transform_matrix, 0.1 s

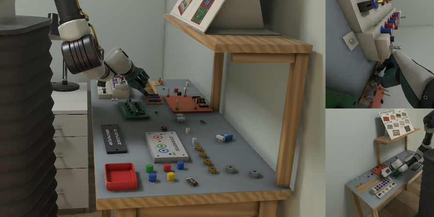R 342 -436 19, 17 -67 -72, 96 28 -3, 2, tips 15 34 125, 16 58 125, 6 44 73, -10 40 65, -22 39 59. Base. Camera -1236 -644 474, 95 9 -31, 10 -99 4
matrix: -0.229 0.958 0.172 0.342 0.686 0.284 -0.669 -0.436 -0.690 -0.035 -0.723 0.019; gripper: 0.002; thumb: 0.015 0.034 0.125; index: 0.016 0.058 0.125; middle: 0.006 0.044 0.073; ring: -0.010 0.040 0.065; little: -0.022 0.039 0.059
base: 0.000 0.000 0.000

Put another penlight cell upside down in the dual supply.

matrix: -0.229 0.958 0.173 0.342 0.686 0.284 -0.669 -0.436 -0.690 -0.035 -0.723 0.020; gripper: 0.000; thumb: 0.016 0.046 0.121; index: 0.018 0.046 0.122; middle: 0.006 0.044 0.070; ring: -0.010 0.040 0.062; little: -0.020 0.040 0.056
